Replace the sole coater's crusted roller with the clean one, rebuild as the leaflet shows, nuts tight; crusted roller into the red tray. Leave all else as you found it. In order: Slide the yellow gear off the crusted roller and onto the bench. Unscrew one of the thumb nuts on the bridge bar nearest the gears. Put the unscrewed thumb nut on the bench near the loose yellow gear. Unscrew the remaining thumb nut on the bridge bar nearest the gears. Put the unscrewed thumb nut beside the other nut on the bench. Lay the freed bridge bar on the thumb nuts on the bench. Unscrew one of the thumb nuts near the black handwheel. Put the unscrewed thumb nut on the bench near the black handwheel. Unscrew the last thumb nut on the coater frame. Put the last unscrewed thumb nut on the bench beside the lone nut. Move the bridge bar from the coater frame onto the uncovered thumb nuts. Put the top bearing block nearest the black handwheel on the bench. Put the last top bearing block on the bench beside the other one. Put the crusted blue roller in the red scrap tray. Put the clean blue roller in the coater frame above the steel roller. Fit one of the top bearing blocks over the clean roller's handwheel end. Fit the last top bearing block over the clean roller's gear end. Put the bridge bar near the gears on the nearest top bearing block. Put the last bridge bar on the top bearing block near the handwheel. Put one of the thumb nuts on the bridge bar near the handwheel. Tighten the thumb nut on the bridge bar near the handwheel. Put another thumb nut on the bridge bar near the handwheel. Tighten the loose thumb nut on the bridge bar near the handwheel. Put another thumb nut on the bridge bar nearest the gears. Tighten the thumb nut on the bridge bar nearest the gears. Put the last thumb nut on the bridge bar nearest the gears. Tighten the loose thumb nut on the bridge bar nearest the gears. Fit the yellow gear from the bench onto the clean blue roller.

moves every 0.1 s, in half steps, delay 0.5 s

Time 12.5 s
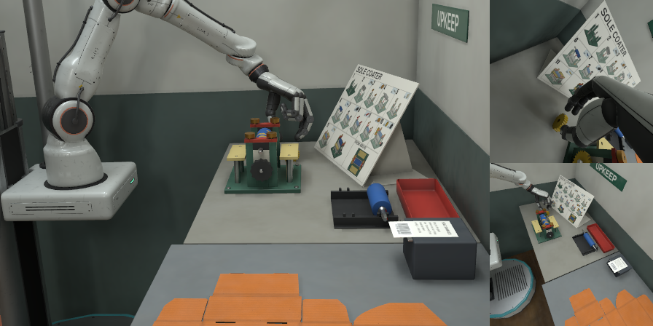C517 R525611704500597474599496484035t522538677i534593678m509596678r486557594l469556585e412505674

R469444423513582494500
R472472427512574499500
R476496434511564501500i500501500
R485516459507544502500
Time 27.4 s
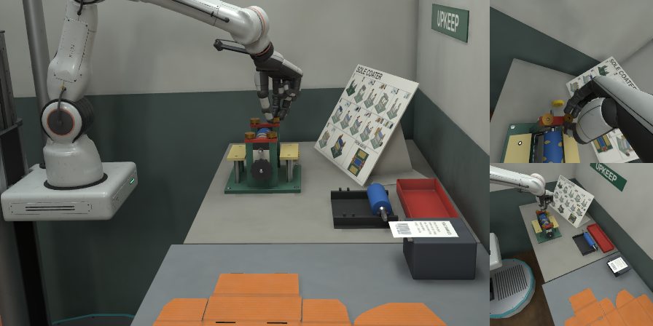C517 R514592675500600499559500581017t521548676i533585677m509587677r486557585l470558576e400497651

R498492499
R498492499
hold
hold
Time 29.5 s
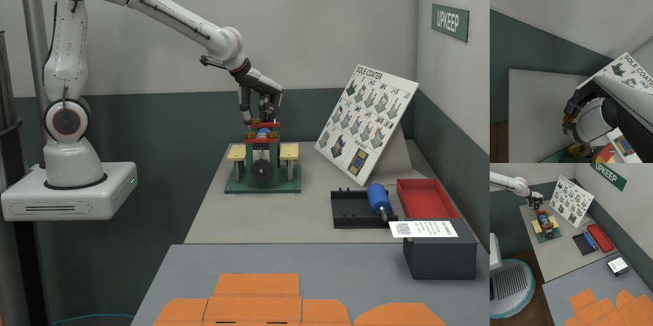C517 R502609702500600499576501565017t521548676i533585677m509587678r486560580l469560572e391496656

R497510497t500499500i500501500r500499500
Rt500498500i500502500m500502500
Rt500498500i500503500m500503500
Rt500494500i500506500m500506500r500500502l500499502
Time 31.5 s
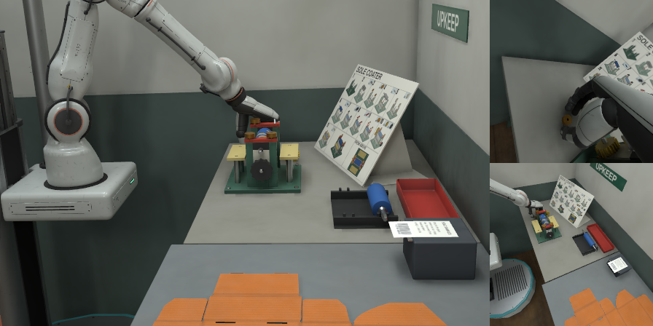C517 R502626704501600499583500556036t521538676i534595678m509595678r486557594l469556584e399498659

R499478498499520498500t500505499i500497499m500497499r500500499l500500499
R497478497498522501500t499496501i501502501m500502501r500500502l500500502
R498476494498522501500
R501474496498524499500
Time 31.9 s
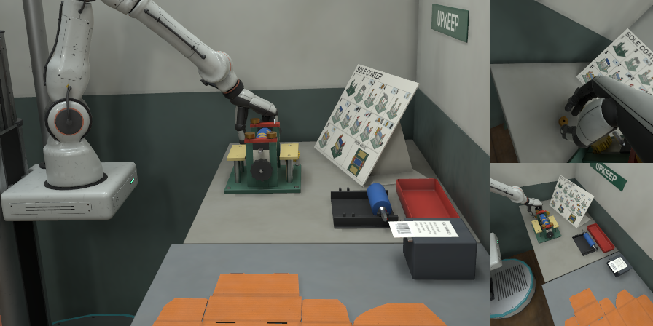C517 R501621704500600499590500544033t521540676i534594678m509594678r486557593l470556584e395496659

R501474496498524499500l501500500
R499476496498522499500
R498476494498522501500
R498464492498536501500
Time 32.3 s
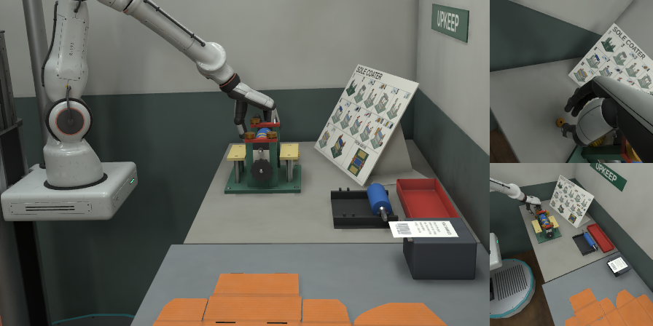C517 R501617703501600499596500529029t521542676i534592678m509592678r486557593l469556584e391496659

R498444486496558499500
R499426480495574495500
R498422471495580495500
R497430466495580497500
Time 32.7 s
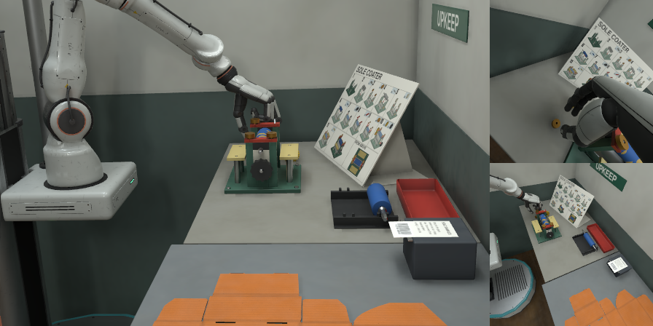C517 R501612703501600498599499512032t521540677i534593678m509593678r486557594l470556584e388495658

R497434459495582497500
R497440449493582498500
R495448441496582499500
R495468437496580499500
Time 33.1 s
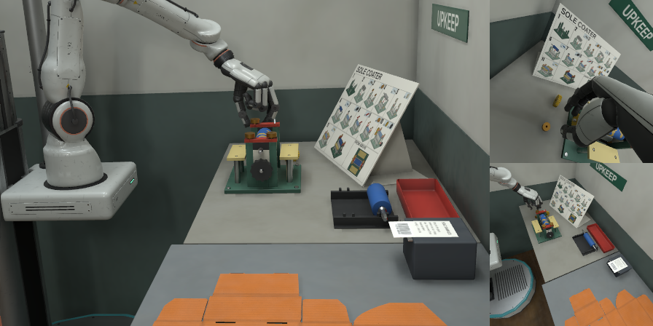C517 R501599699502600496594497467032t521540677i534593678m509593678r486557594l470556584e385495659

R497502443496572499500
R496526455496560499500
R496532476496538501500
R496526493496516501500
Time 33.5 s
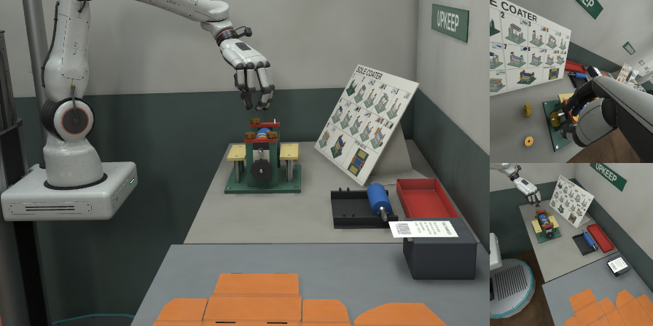C517 R501585689503600493557493418032t521540677i534593678m509593678r486557594l470556584e391496663

hold
R498504499501500502500
hold
hold
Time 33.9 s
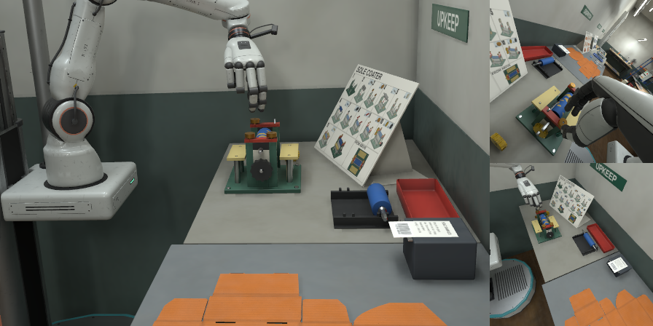C517 R501585678502600491510491401032t521540677i534593678m509593678r486557594l470556584e401499667

hold
hold
hold
R495500497
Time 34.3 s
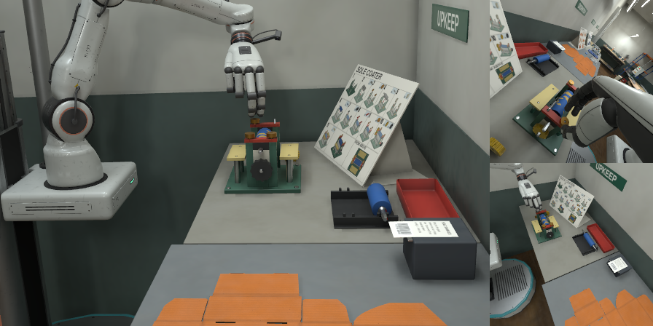C517 R501588678501600490507490401032t521540677i534593678m509593678r486557594l470556584e405501669

hold
R498498499
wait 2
R499506498
R499514498
R499520498
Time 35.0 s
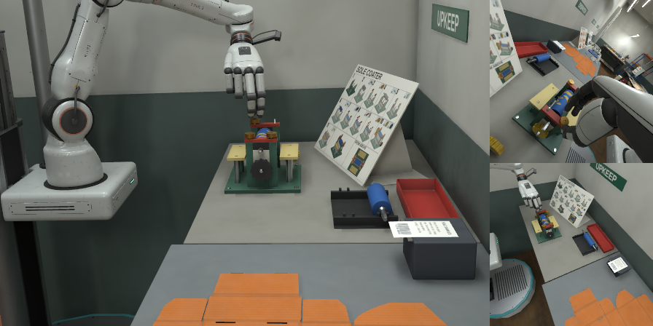C517 R500588678501600490507490401032t521540677i534593678m509593678r486557594l470556584e405501669

R499518498t500502500i500497500m500498500
R498512499t500508500i500491500m500492500
Rt500512500i500487500m500488500
Rt500511500i499493500m500493500
Rt501503499i499496499m500498499
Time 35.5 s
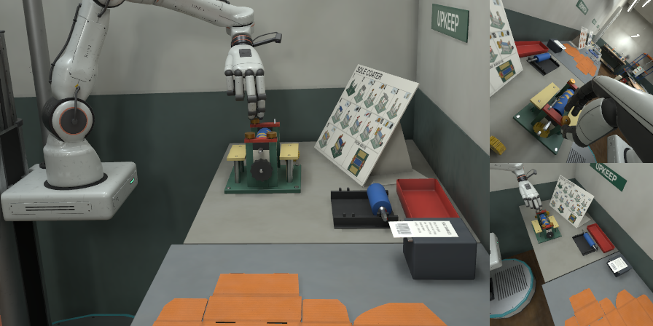C517 R500590678501600490507490401032t521540677i534593678m509593678r486557594l470556584e405501669

Rt502517494i498491496m499492495r500500497l500500498
R497500497500498500500t503529489i497484494m499486493r500500496l501500496
R497498497500472500500t504536486i496481493m499483492r500500496
R495498497500440500500t505535486i496482493r500500496l501501496
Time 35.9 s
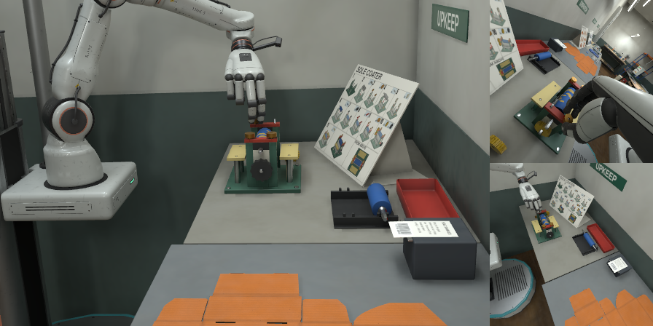C517 R500593678501600490507490401018t521546677i535585679m509586679r486557594l470556584e406501670

R495498497501422498500t504536485i496481493m499483492r500500496l501501496
R497496497501420498500m500484493r500501496
R497496497501418498500t500535486r500501496l500501497
R499496496501418498500t499535486m500486494r500501496l500501497
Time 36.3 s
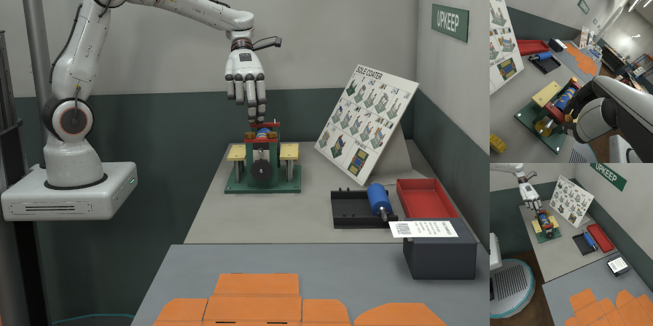C517 R501593678501600490510490401015t521548676i534583678m508585677r486557591l470556582e406501669

R501496496501420498500
R501496496501422498500r499501497l500501497
R503496495501436498500
R503496495503452497500t498535486r499502498l500501498
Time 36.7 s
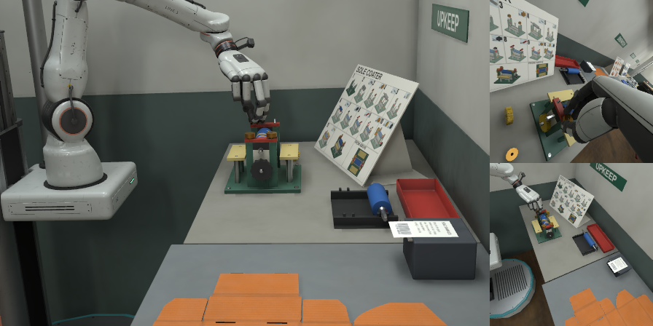C517 R500593678505600492561491422013t525548676i534584678m508583677r486558586l470557577e390496661

R503496497503464497500
R503496497501468498500
R503496497501466498500r500502499
R503496497501468498500
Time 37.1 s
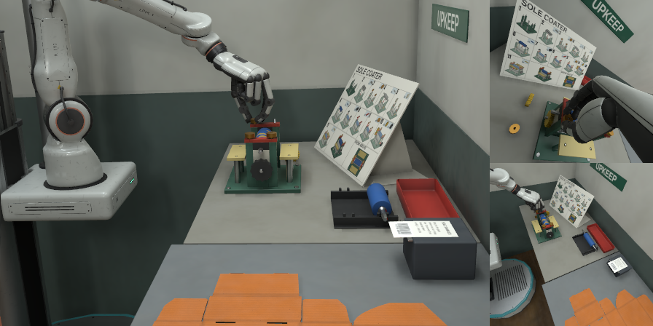C517 R500593678508600497595491469013t524548676i534583678m508582677r486558582l469558574e373494652

R504496499501472498500
R504496499501474498500t498536485i497482493
R504496501501474498500
R504496501502472499500
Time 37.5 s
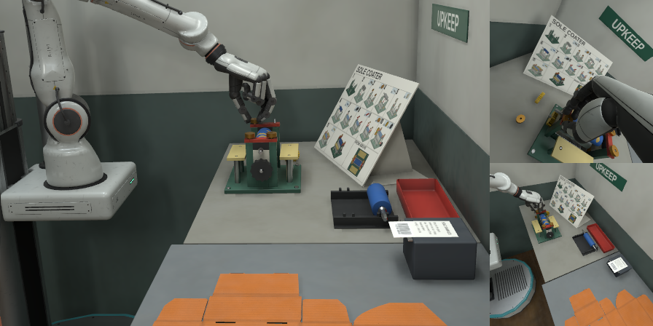C517 R500593678509600500600491496013t523548676i533583678m508582677r486560580l469559572e368494651

R504496501502472499500
R504496501502470499500
R504496501504468499500
R504496499504464499500
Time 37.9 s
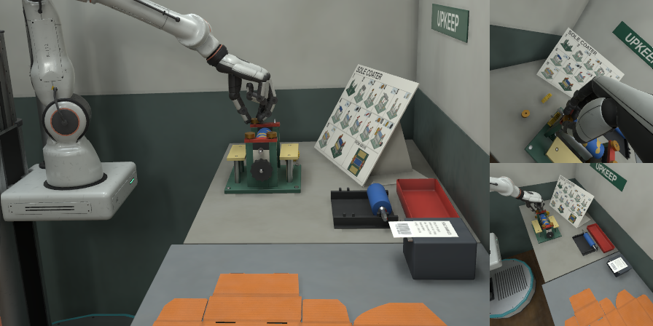C517 R500593677510600502598490518013t522548676i534582678m508583677r486561580l469559572e367494651

R504496499501464498500
R504498499502460499500t499522492i498490496m500491496
R504498499502450499500t500504499i500498499m500498499
R502498499502444499500t500499500i500501500m500501500
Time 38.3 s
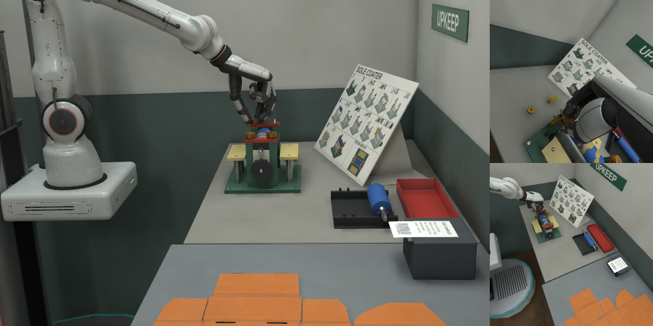C517 R500593677509600503592490539013t521547676i534581678m508583677r486561580l469559572e369494652

R502498499504458501500t500499500i500502500m500502500
R502500499504480501500t499499500i499502500m500502500
Rt499499500i500503500m500503500
Rt499495499i500509500m500507500r500498503l500499502
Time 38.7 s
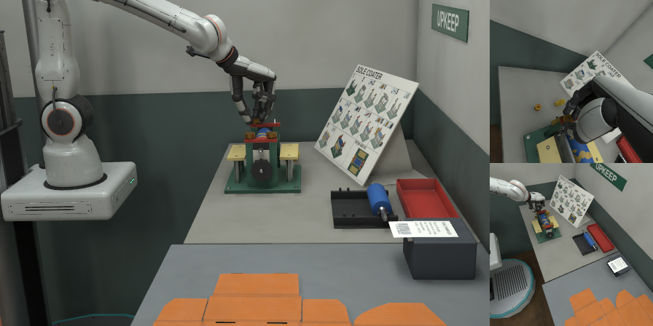C517 R500593677508599506576490564014t521547676i534581678m508583677r486561580l469559572e376494653

Rt500493499i500510500m501508500r500496505l500498505
Rr500497509l501496506
Rt500499500r500499508l501498507
R504498501497500503500m500501500r500500506l501500505
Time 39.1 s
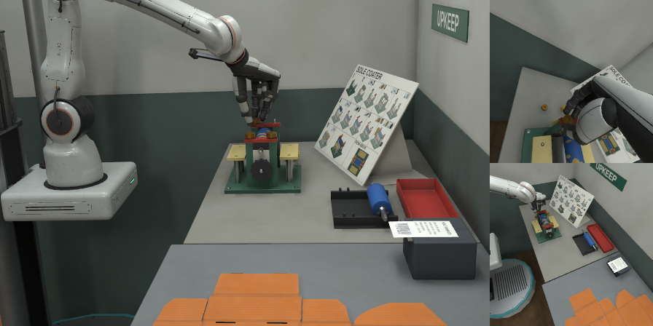C517 R500593677507599509558489581020t521543677i534584678m508585677r486561580l469559572e385495651

R526496505486500508500l500501504
R544496511480500512500r500500503l501500503
R544496523t500501500
R528496536496500501500t501503500r500499502l501500502
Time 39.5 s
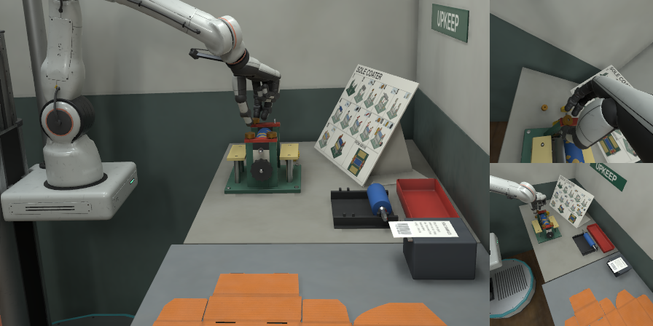C517 R500593677507599509558488580036t521537676i534594678m509593677r486557587l469555578e386495651

R503496543t502506500l500500501
R480498541
R460500527t507505500
R449500510502502499500t511502500
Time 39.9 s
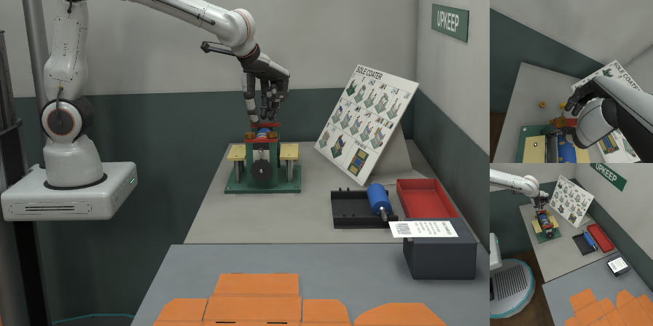C517 R507592679500600500559500581037t520535677i534594678m508594677r486558592l470556583e392496652

R451500486t513494502
R470498465t506491502
R494498456t501491502
R516498460t497494501
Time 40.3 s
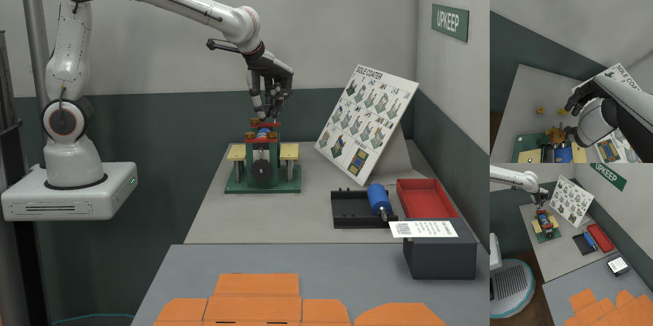C517 R508592686501600498558501581030t512543675i534594678m508594677r486557594l470556585e394496653

R532500473t495496500
R541500489t493499500
R537500513t493504499
R525500533t495506499
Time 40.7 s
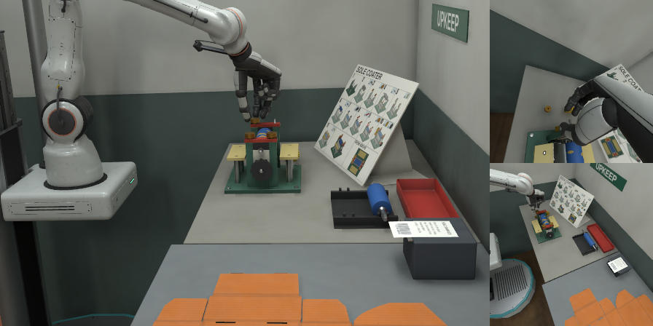C517 R500592683501600499559500581031t528542676i534594678m508594677r486557594l470556585e387495653

R503498543t498508499
R480498541t502509499
R460498527t506508499
R450500507t510504500
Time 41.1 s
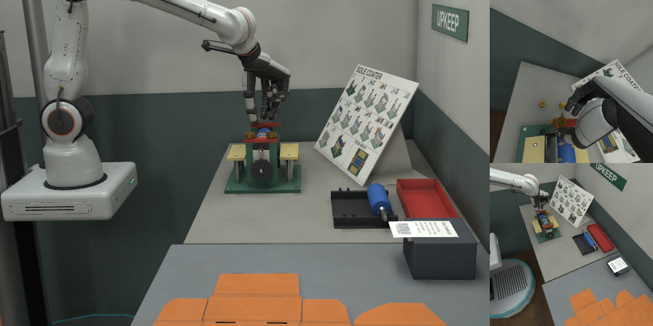C517 R507592679500600499559501581041t523532678i534594678m508594677r486557594l470556585e392496652

R451498486t513496502
R468500465t508491502
R494500454t503487503
R516498458t498489502
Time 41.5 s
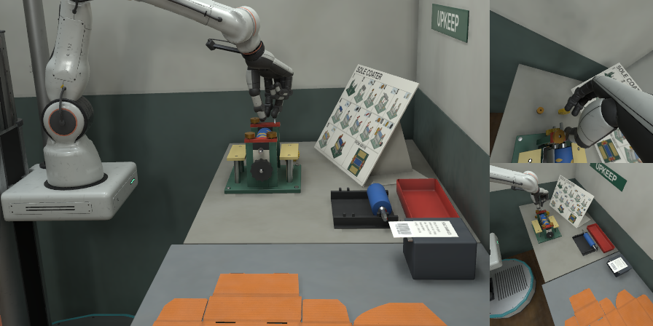C517 R507592686501600498558501581031t510542675i534594678m508594677r486557594l470556585e394496653

R532500473t495491502
R541500489t492496500
R538500510t492501499
R525498531t494505499
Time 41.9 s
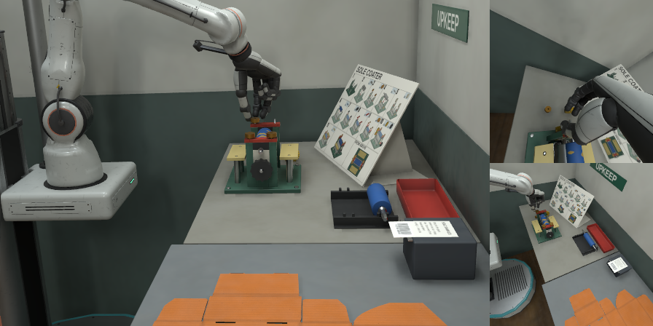C517 R500592683501600499559500581027t528545675i534594678m508594677r486557594l470556585e386495653

R503498543t497508499
R482498542t501510499
R462498529t506509499
R449498510t511506500
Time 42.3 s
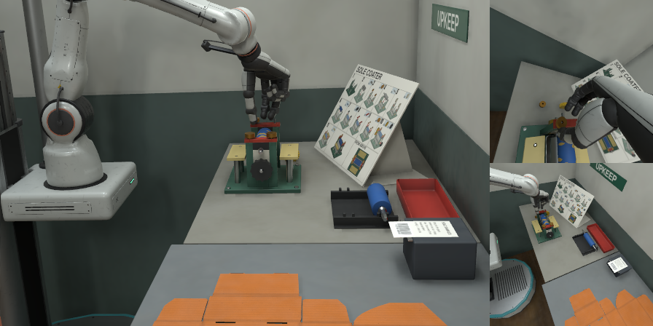C517 R507592679500600499559501581042t523531678i534594678m508594677r486557594l470556585e392496652

R449498489t516500502
R464498466t513491503
R494500454t506487503
R509500456t500488502
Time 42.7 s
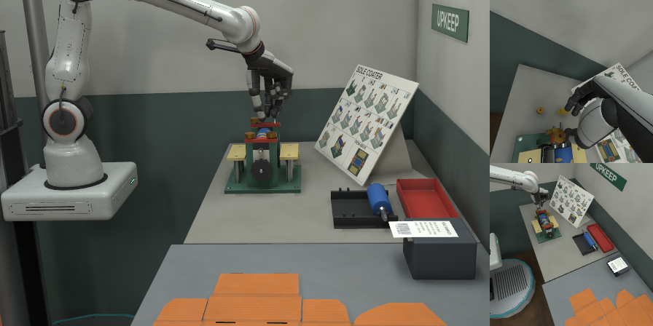C517 R508592686501600498558501581034t509539675i534594678m508594677r486557594l470556585e394496653

R503500466t496490502
R493498475t493494501
Rt495499500
Rt496503499
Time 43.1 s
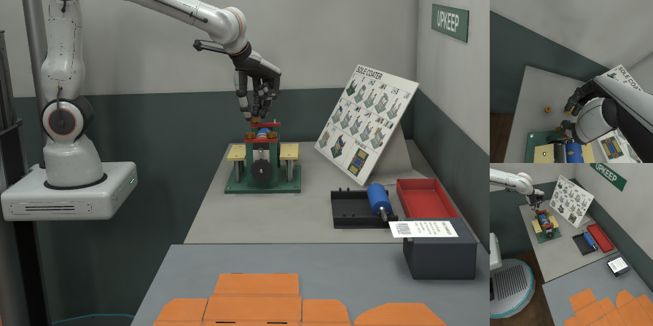C517 R500592683501600499559500581026t528546675i534594678m508594677r486557594l470556585e386495653

hold
hold
R521498503
R544498509
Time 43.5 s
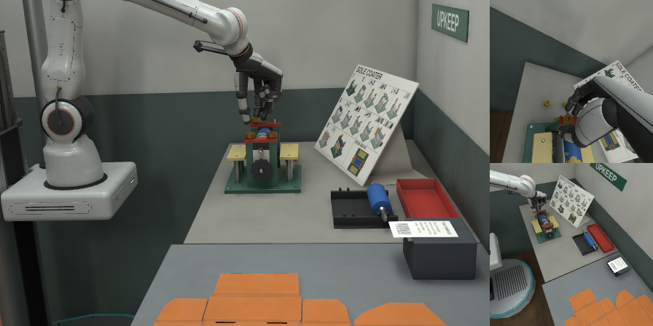C517 R500592677501600499559500581037t524535677i534594678m508594677r486557594l470556585e387495652

R547500520
R532500533t500502500
R507498542t501505499
R485498543t503506499
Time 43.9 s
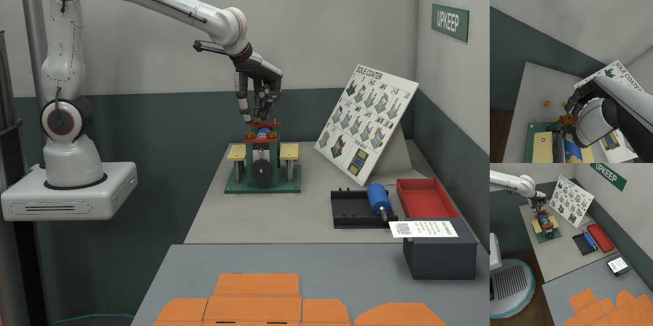C517 R500592677501600499559500581035t522538676i534594678m508594677r486557594l470556585e387495652

R463496531t506506500
R450498514t510503501
R450498491t512496502
R464500468t507492502
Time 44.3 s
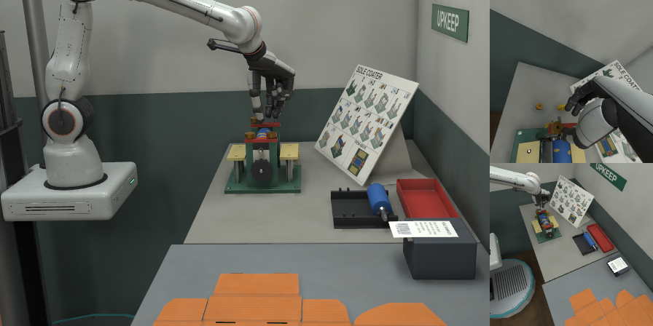C517 R509592682500600499559501581038t518535677i534594678m508594677r486557594l470556585e395496652

R490500457t502490502
R512498460t499493501
R529500469t496495501
R539498483t494498500
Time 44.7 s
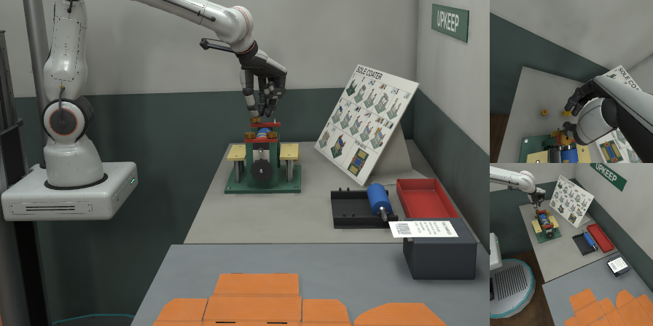C517 R503592687501600499558500581024t522548675i534594678m508594677r486557594l470556585e390495653

R539498508t493502499
R531498529t494506499
R505500542t498506499
R484500542t501506499
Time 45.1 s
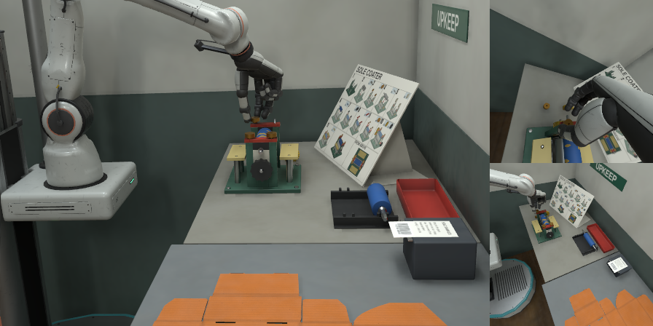C517 R502592680501600500559500581036t528536677i534594678m508594677r486557594l470556585e387495652

R464498528
R451500511t507500500
R455500485t505495502
R468500465t503492502
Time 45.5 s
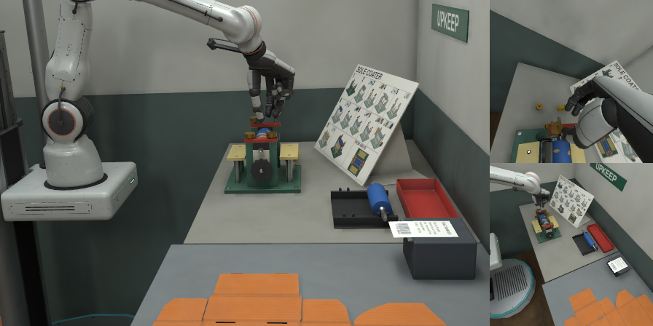C517 R509592682500600499559501581037t518536677i534594678m508594677r486557594l470556585e395496652

R491498459t500493502
R507498459t499494501
R506500467t498497500
R493500475t497499500
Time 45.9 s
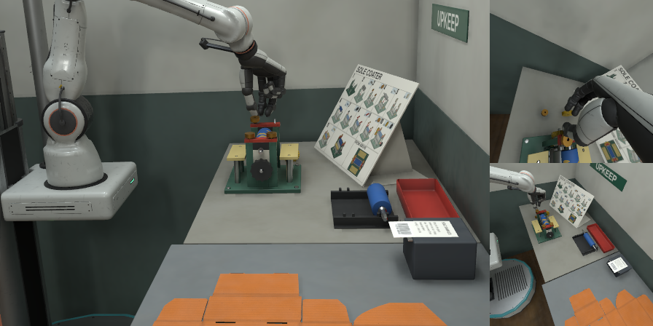C517 R502592687501600499559500581027t522546675i534594678m508594677r486557594l470556585e390495653

Rt498502499
R495498495
hold
Rt500506500i499495500m500495500
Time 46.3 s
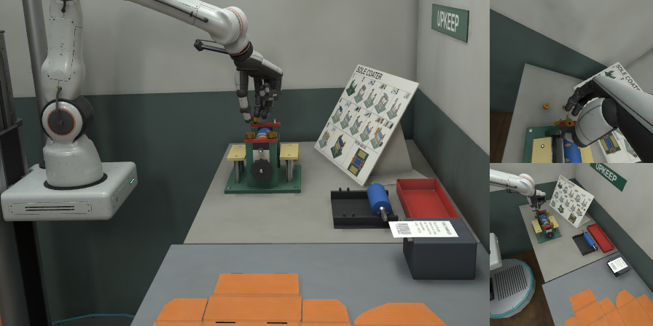C517 R501592679501600499559500581036t524536677i534594678m508594677r486557594l470556585e387495652

Rt500511500i499489500m500490500
Rt500511500i500489500m500489500
Rt500501500i500499500m501500500
Rt500504499i499500499m500499499r500501498l501500498
R498500499t501510496i499497498m500497497r500500496l501500496
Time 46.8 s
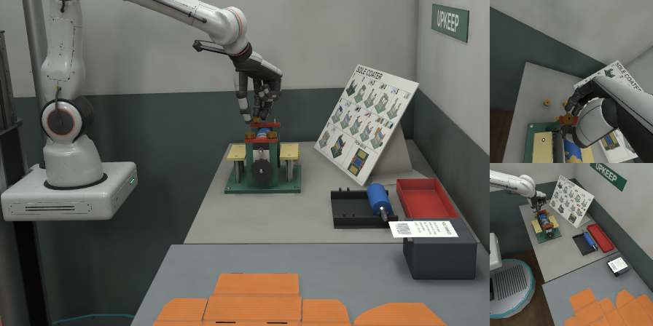C517 R500592677501600499559500581034t522538676i534594678m508594677r486557594l470556585e387495652

Rt501513496i499494498m500494497r500500496
Rr500500496l501501496
Rt501511497i499493498m500493498r500500496l501501496
Rr500500496
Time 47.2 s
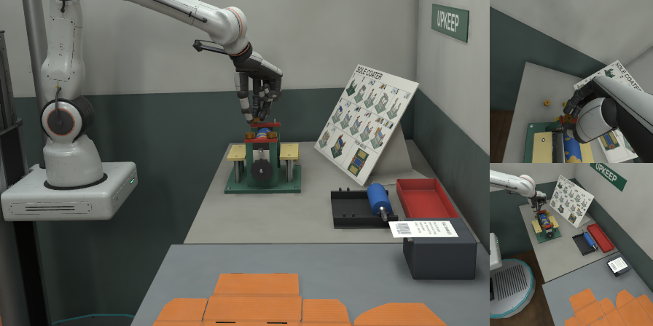C517 R500592677501600499559500581019t521546677i534586678m509586678r486557594l470556585e387495652

Rr500501496l500501497
Rt501509498i499495499m499495498r500501496l500501497
Rr499501496l500501497
R498496499r499501497l500501497
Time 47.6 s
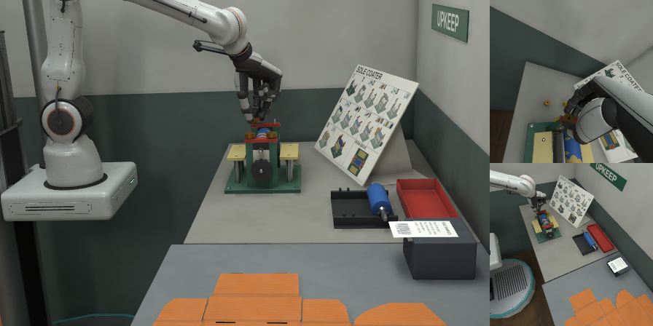C517 R500592677501600499559500581017t522548676i533586678m509586677r486557589l470556580e387495652

R498494499t501508498i499496499m500496499r499501497
R499494498r500502498l500501498
R499494498l500501499
R498494499r500502499
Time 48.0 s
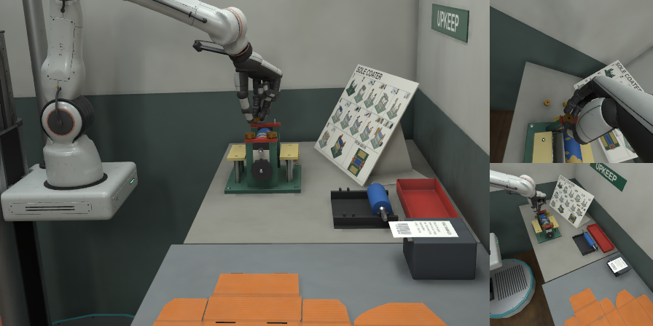C517 R500592677501600499559500581017t522548676i534585678m509586677r486557584l470557576e387495652

hold
hold
hold
R500488500
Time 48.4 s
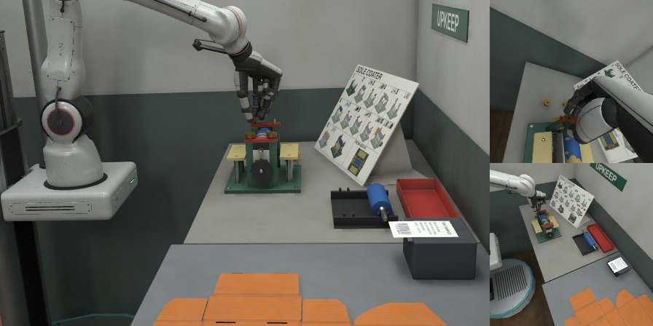C517 R500591677501600499559500581017t522547676i533586678m508586678r486558580l469559573e386495652

R497480503
R489480520500504500500
R478494541500510500500
R469526562500516500500r499501499
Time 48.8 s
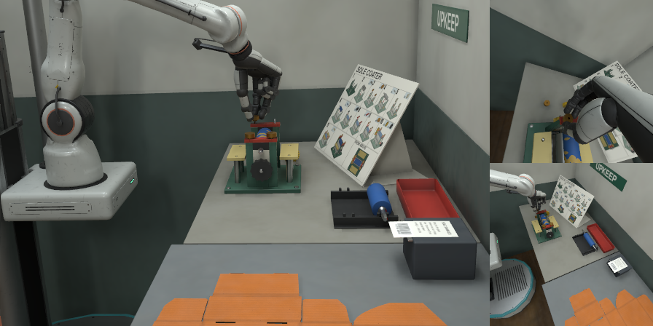C517 R500591677501600499559500581017t522548676i533586678m508586678r486560580l469559572e386495652

R466560573499518498500t501510497i499495498m500495498
R467584571499520498500t501511497i499494498m500494498
R470598564501522498500t501512496m500494497r500501500
R473604555501522498500t501513496i499493498m500493497
